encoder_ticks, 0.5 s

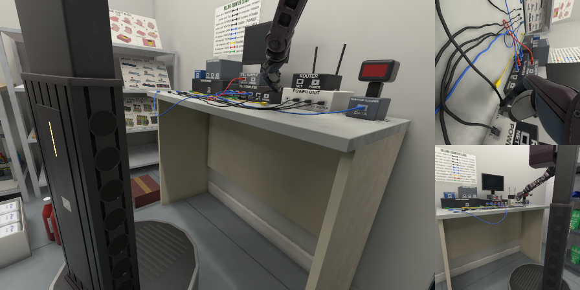R joints -4 75 -39 107 -6 -12 18, 411 -341 919, 54 -34 -77, 52 85 -1, 1, tips 13 30 104, 13 50 105, 6 38 53, -8 35 47, -18 35 43. Torso joints 813. Base. Camera -335 -569 939, 81 50 -31, 55 -84 6
2002,2901,1601,3261,1975,1915,2256,1,13,30,104,13,50,105,6,38,53,-8,35,47,-18,35,43,813,0,0,2048

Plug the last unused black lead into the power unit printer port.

2363,2846,1242,3043,2026,2124,2185,0,14,42,101,15,40,102,6,38,53,-8,35,47,-18,35,43,814,0,0,2048
